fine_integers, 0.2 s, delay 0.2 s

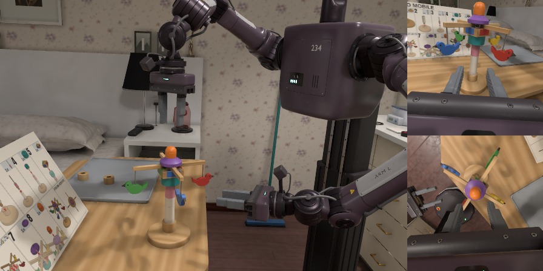R 553 -37 342, 0 1 -100, 51 -86 -1, 43. L 452 80 153, 66 -75 -9, -75 -66 1, 40. Base. Camera 878 732 520, -47 -85 -25, -88 47 4
55343,-3658,34208,-30239,-8228,-28,4265,45152,8030,15301,18039,-8110,16436,4043,0,0,0

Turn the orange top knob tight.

done
